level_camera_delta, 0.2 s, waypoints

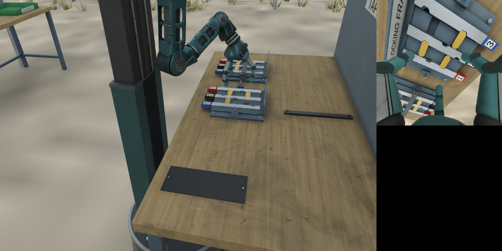R 179 545 1144, 3 100 0, -96 3 29, 106, tips 0 -65 152, 51 30 152, -51 30 152. Base. Camera 651, -2 56 83, 100 4 0

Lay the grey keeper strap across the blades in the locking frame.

R526500486500505500481t500508500i490494500m510494500 B500500500
